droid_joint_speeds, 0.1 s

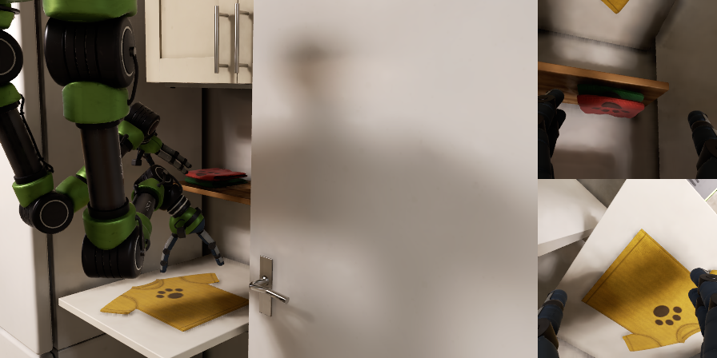R joints -41 7 101 -46 -96 -102, 477 8 1033, 13 0 -99, -70 70 -10, 126, tips 0 -75 146, 12 74 147, -12 74 147. L joints -4 11 124 -48 -93 -82, 617 289 1248, 74 10 -67, -14 99 0, 126, tips 0 75 145, 12 -74 147, -12 -74 147. Torso joints 803. Camera -379 -1027 1492, 73 66 -17, 67 -74 2

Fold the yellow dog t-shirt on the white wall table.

[0.00, 0.00, 0.00, 0.00, 0.00, 0.00, 0.00, 0.000, 0.000, 0.000, 0.000, 0.000, 0.000, 0.000, 0.000, 0.000, -0.01, 0.00, 0.01, -0.01, -0.01, 0.00, 0.00, 0.000, 0.000, 0.000, 0.000, 0.000, 0.000, 0.000, 0.000, 0.000, -0.086]
